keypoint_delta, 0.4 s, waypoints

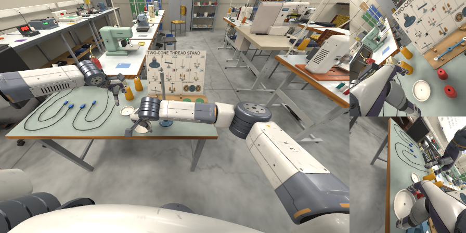R -161 474 362, 9 98 15, -83 -1 56, 82, tips 15 -1 125, 24 97 127, 6 94 125, -10 42 56, -22 41 51. L -305 417 523, 0 100 0, 0 0 -100, 96, tips 15 11 123, 24 -103 125, 6 -105 125, -10 -40 66, -21 -40 59. Camera 558, 0 74 67, 100 0 0

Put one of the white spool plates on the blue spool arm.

R573451504486499494525501496t499512501i500499500m500489500r500501499l500501500 L500500500t500500500i500498500m500500500r500500499l499500499
